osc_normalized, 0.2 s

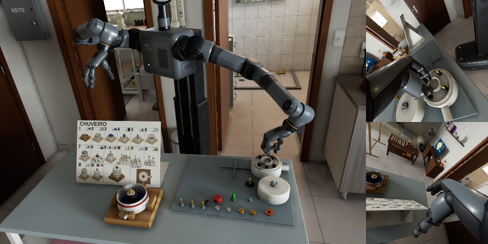R 505 25 1291, 0 0 -100, 100 0 0, 96, tips 17 -13 122, 29 106 123, 6 107 125, -18 107 121. L 129 691 961, 1 0 -100, -59 81 -1, 15, tips 16 -31 124, 25 -62 125, 6 -62 125, -13 -40 66. Camera 1138 1142 1717, -63 -61 -48, -66 74 -8

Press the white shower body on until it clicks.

[0.000, 0.000, 0.000, 0.000, 0.000, 0.000, -1.00, 0.000, 0.000, 0.000, 0.000, 0.000, 0.000, 0.000, 0.000, 0.000, 0.000, 0.000, 0.000, -0.001, 0.005, -0.037, 0.000, 0.000, 0.000, 0.69, 0.000, 0.000, 0.000, 0.000, 0.000, 0.000, 0.000, 0.000, 0.000, 0.000, 0.000, 0.000]
